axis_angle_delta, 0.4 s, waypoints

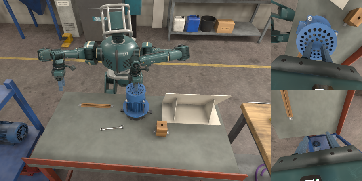R 415 -312 1089, 27 -6 -96, 93 26 25, 60. L 326 147 1019, 0 0 -100, 97 25 0, 30. Base. Camera 1199 224 1839, -72 -6 -69, -7 100 -1

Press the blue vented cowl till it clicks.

right position: 0.1 0.0 -0.1; rotation: -0.07 0.99 0.15 0.2
left position: 0.0 0.0 -1.6; rotation: 0.47 0.87 -0.12 0.1
base: 0.0 0.0 0.0
